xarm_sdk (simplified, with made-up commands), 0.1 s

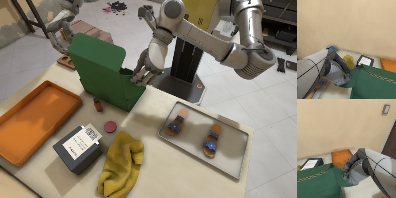R 732 -307 216, 33 47 -82, 83 -56 1, 0, tips 17 41 134, 24 56 135, 6 55 135, -11 55 131. L 727 -6 217, 35 -47 -81, -81 -59 -1, 0, tips 17 -42 134, 24 -57 135, 6 -56 135, -12 -56 131. Base. Camera 1038 203 619, -52 -26 -81, -47 88 2
right.set_servo_cartesian([731.8, -306.8, 216.3, 179.4, -35.2, 56.0])
right.set_gripper_position(0)
right.move_thumb(17.1, 41.4, 133.5)
right.move_index(24.3, 56.2, 134.7)
right.move_middle(6.0, 55.5, 135.2)
right.move_ring(-11.3, 55.2, 130.9)
left.set_servo_cartesian([726.7, -6.4, 216.6, -179.6, -35.6, -53.9])
left.set_gripper_position(0)
left.move_thumb(17.1, -41.7, 133.6)
left.move_index(24.1, -56.6, 134.9)
left.move_middle(6.0, -56.1, 135.2)
left.move_ring(-11.6, -55.5, 131.1)
base.move(0.0, 0.0, 0.0)

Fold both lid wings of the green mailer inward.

right.set_servo_cartesian([723.9, -297.1, 216.1, 179.9, -34.8, 53.3])
right.set_gripper_position(4)
right.move_thumb(17.9, 53.6, 129.8)
right.move_index(23.4, 51.0, 132.7)
right.move_middle(6.2, 50.1, 133.1)
right.move_ring(-11.3, 54.1, 130.2)
left.set_servo_cartesian([718.8, -17.4, 215.8, -179.9, -35.4, -51.4])
left.move_thumb(17.8, -53.8, 129.2)
left.move_index(23.2, -51.1, 132.6)
left.move_middle(5.8, -51.5, 133.2)
left.move_ring(-11.6, -53.9, 130.2)
base.move(-0.1, 0.0, 0.0)
